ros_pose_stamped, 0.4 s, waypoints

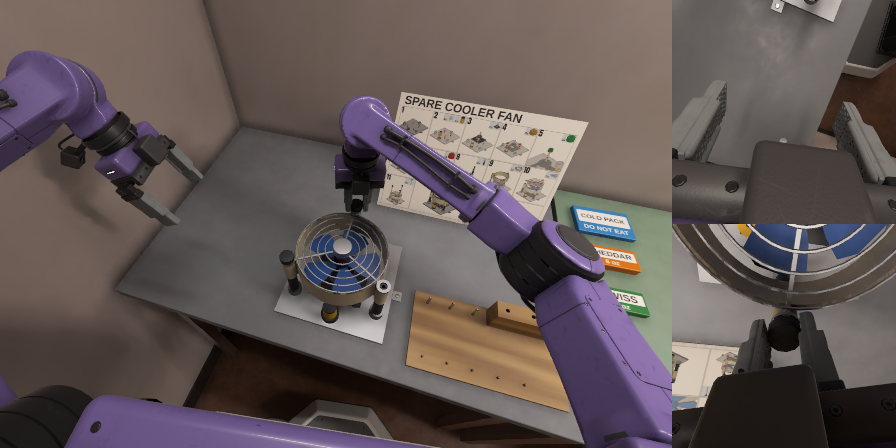R 554 22 166, 0 0 -100, -15 99 0, 27. L 440 329 273, 1 -38 -93, -100 -2 0, 94. Base. Head 8 54. Camera 123 10 679, 58 8 -81, 13 -99 0
right_pose: {position: {x: 0.5535, y: 0.0220, z: 0.1663}, orientation: {x: 0.074, y: -0.997, z: 0.000, w: 0.001}}
right_gripper: {position: 0.0271}
left_pose: {position: {x: 0.4397, y: 0.3294, z: 0.2734}, orientation: {x: 0.699, y: -0.688, z: 0.137, w: 0.134}}
left_gripper: {position: 0.0937}
base: {forward: 0.0000, left: 0.0000, turn_left: 0.000}
head: {pan: 0.134, tilt: 0.942}

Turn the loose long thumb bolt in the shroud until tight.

right_pose: {position: {x: 0.5536, y: 0.0222, z: 0.1662}, orientation: {x: -0.422, y: -0.907, z: 0.000, w: 0.000}}
right_gripper: {position: 0.0174}
left_pose: {position: {x: 0.4398, y: 0.3294, z: 0.2736}, orientation: {x: 0.699, y: -0.688, z: 0.137, w: 0.134}}
left_gripper: {position: 0.0940}
